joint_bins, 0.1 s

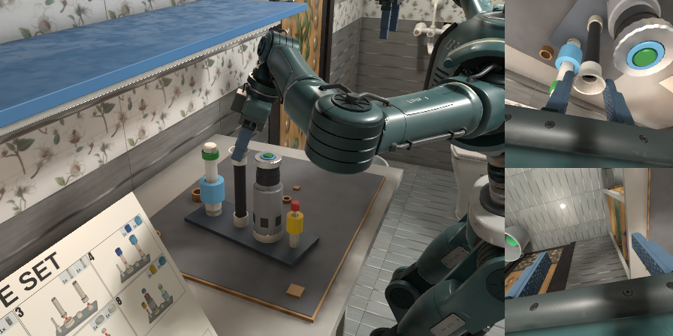R joints 139 70 -101 120 -57 111 -125, 309 -298 1191, 0 0 -100, 0 100 0, 110. L joints 96 64 -87 118 -104 91 -105, 462 296 1049, 34 13 -93, -37 93 0, 40. Torso joints 413. Base. Camera 67 1016 1427, 40 -79 -46, -89 -45 -1

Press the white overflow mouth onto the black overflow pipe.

128 127 128 128 128 128 128 255 126 129 127 128 126 125 128 74 128 128 128 128
